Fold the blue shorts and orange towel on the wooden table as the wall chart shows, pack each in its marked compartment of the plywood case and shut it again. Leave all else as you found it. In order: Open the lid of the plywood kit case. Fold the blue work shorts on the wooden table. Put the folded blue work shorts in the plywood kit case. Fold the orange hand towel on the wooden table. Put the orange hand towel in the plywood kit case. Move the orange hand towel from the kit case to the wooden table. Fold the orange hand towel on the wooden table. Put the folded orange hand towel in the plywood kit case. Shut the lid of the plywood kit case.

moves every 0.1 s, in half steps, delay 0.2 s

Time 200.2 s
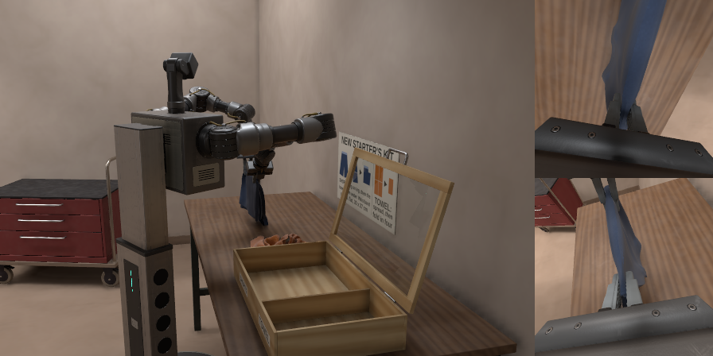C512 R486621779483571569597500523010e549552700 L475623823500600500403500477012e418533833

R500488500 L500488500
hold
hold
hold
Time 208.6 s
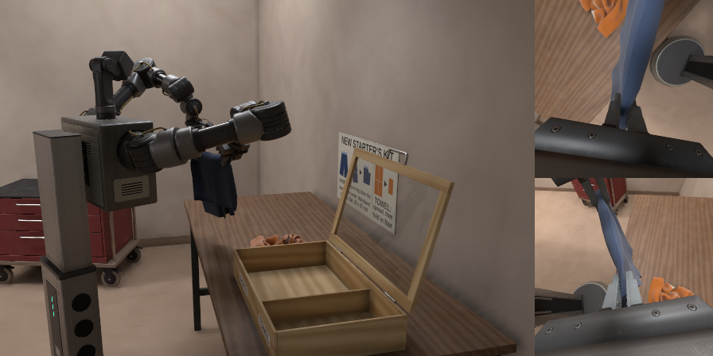C512 R459588702467570563583490554010e501536598 L431590737511599509423514438012e376503766

L501500498 B500500435
B500500428
B500500425
B500500421
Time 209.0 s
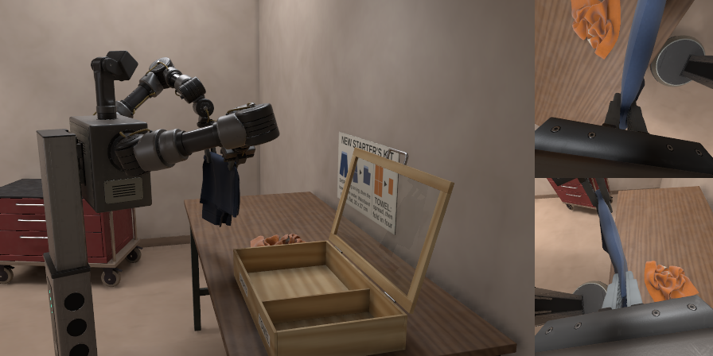C512 R468588680480570568592491537010e486536566 L448590720512599506412514454012e402503758

R499498497 B500500419
L498498499 B500500418
B500500416
B500500415
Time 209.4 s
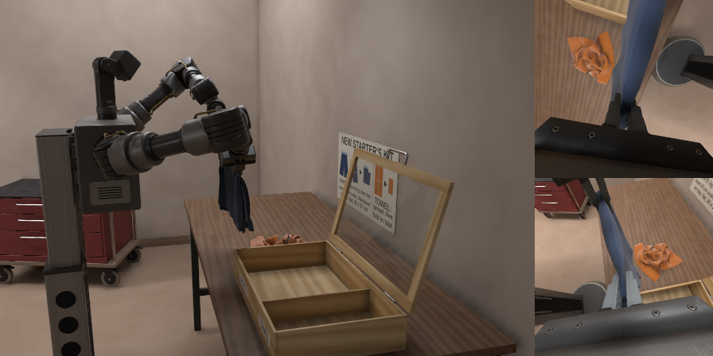C512 R473588655494570571598491517010e469536544 L461590699513599504405514473012e421503748

B500500417
B500500421
B500500423
B500500425
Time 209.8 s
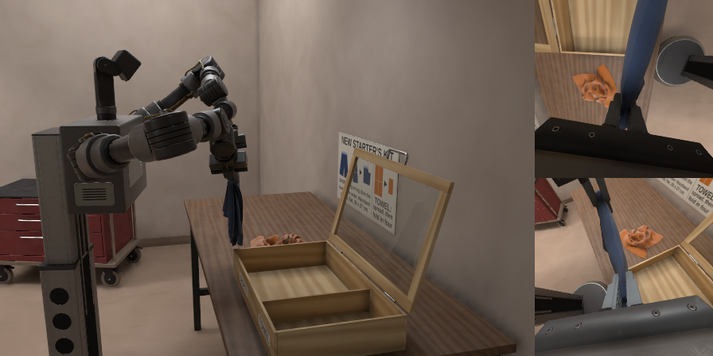C512 R471588622514570570599490490010e433536514 L471590668514599500401514501012e449503723

B500500432
R499500502 L499498502 B500500436
L499498502500500500495 B500500442
L501498503500500500495 B500500450
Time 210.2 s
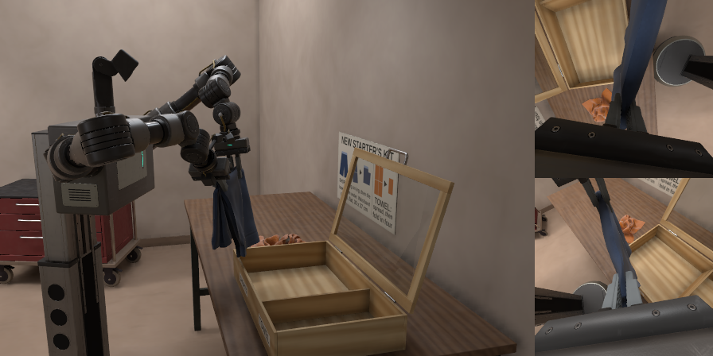C512 R463588598529570565594490469010e403536500 L473590642514599497403514522011e463503701

R501498503 L501498503500500500495 B500500457
B500500465
L499500504 B500500473
B500500481
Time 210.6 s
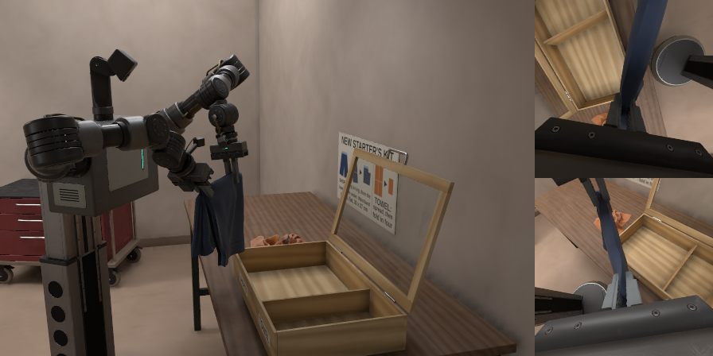C512 R456588585537570561590490457010e387537496 L471590627513599496407514534010e468503690

R501500503 B500500489
L501498503 B503500500
B511500514
B523501529
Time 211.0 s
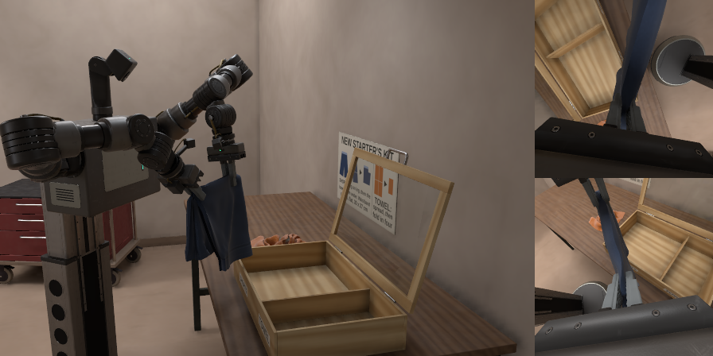C512 R452588579541570559587490451010e378536495 L470590620513599495409514540010e471503683

R511502502 L509502501 B535502543
L513504502 B547502555
B554503562
B559504570
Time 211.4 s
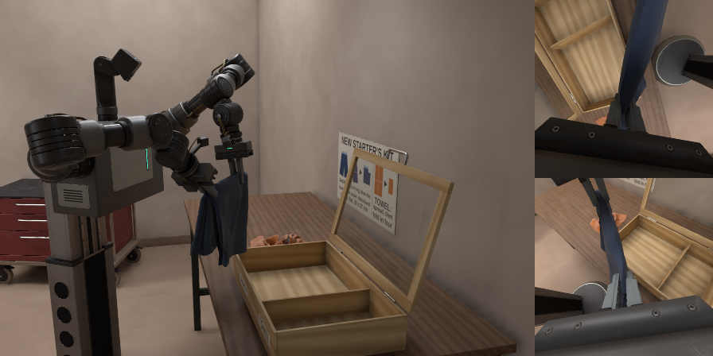C512 R464587584537570562590490458010e399536494 L478589626514599496407514533010e476503689

L499498504 B561504574
B562504573
B557504567
B553504563
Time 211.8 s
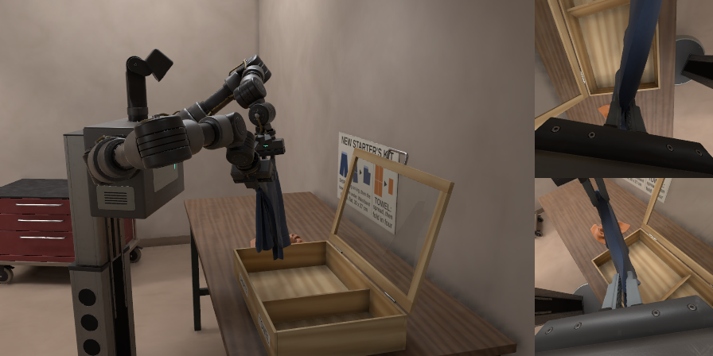C512 R499588599523570568597491477010e452536498 L505589644514599499402514513010e488503705

B544503551
L491496499 B535502539
B523501525
B510501511
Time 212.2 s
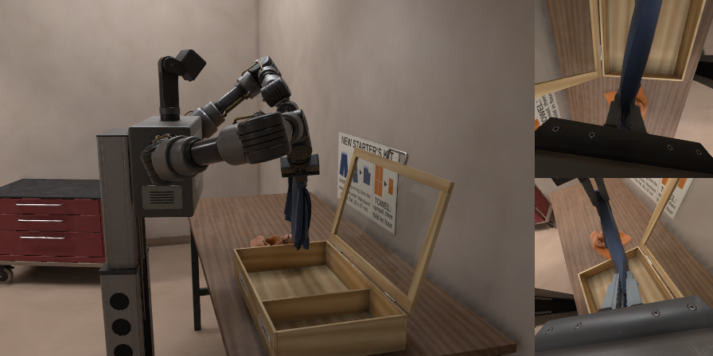C512 R528588621509570571599491496009e500536512 L525590666513599501401513495010e496503722

R490494493 L493494493
hold
hold
L501500503
